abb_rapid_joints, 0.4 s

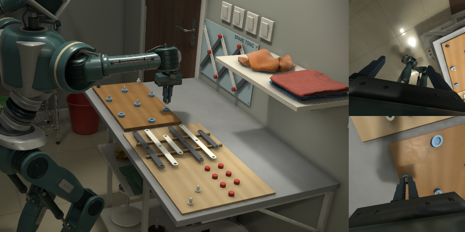R joints 102 43 -113 88 100 -76 156, 515 -250 81, -1 0 -100, -91 42 1, 8. L joints 116 81 -89 120 -72 111 -113, 331 358 253, 0 0 -100, 42 -91 0, 110. Torso joints 323. Base. Camera -916 -1443 862, 71 57 -42, 65 -76 7
T_ROB_R: MoveAbsJ [101.6,43.4,-112.6,87.7,99.6,-76.2,156.3], vmax, fine, tool0;
T_ROB_R: g_MoveTo 8.5;
T_ROB_L: MoveAbsJ [116.0,80.8,-88.9,120.0,-72.4,110.8,-112.5], vmax, fine, tool0;
T_ROB_L: g_MoveTo 110.0;
Set_torso [323.4];
Set_base [0.0,0.0,0.0];

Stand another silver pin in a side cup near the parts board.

T_ROB_R: MoveAbsJ [99.5,40.3,-112.2,84.4,99.2,-74.8,156.3], vmax, fine, tool0;
T_ROB_R: g_MoveTo 0.5;
T_ROB_L: MoveAbsJ [116.0,80.9,-88.9,120.0,-72.4,110.8,-112.6], vmax, fine, tool0;
Set_base [-0.1,0.0,0.0];
